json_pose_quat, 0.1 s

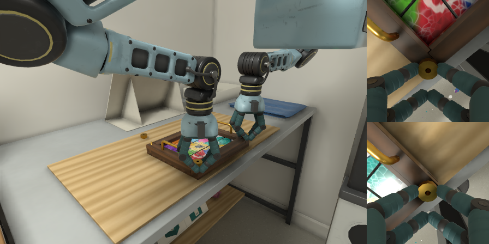R 219 -107 56, 0 0 -100, -70 -71 0, 18, tips 19 -17 130, 19 17 131, -19 6 127, -19 -6 127. L 218 133 55, 0 0 -100, -70 -72 0, 18, tips 19 17 130, 19 -17 131, -19 -6 127, -19 6 127. Base. Camera -76 490 332, 65 -68 -34, -72 -69 -1
{"right": {"position": [0.219, -0.107, 0.056], "rotation": [0.002, 0.926, -0.378, -0.001], "gripper": 0.018, "thumb": [0.019, -0.017, 0.130], "index": [0.019, 0.017, 0.131], "middle": [-0.019, 0.006, 0.127], "ring": [-0.019, -0.006, 0.127]}, "left": {"position": [0.218, 0.133, 0.055], "rotation": [0.001, 0.927, -0.376, 0.000], "gripper": 0.018, "thumb": [0.019, 0.017, 0.130], "index": [0.019, -0.017, 0.131], "middle": [-0.019, -0.006, 0.127], "ring": [-0.019, 0.006, 0.127]}, "base": [0.000, 0.000, 0.000]}

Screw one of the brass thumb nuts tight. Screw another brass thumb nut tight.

{"right": {"position": [0.228, -0.102, 0.057], "rotation": [0.003, 0.769, -0.639, 0.002], "gripper": 0.003, "thumb": [0.019, -0.007, 0.127], "index": [0.019, 0.000, 0.124], "middle": [-0.019, 0.002, 0.125], "ring": [-0.019, -0.001, 0.125]}, "left": {"position": [0.228, 0.138, 0.056], "rotation": [0.001, 0.768, -0.641, 0.000], "gripper": 0.003, "thumb": [0.019, 0.007, 0.127], "index": [0.019, -0.001, 0.125], "middle": [-0.019, -0.002, 0.125], "ring": [-0.019, 0.002, 0.126]}}
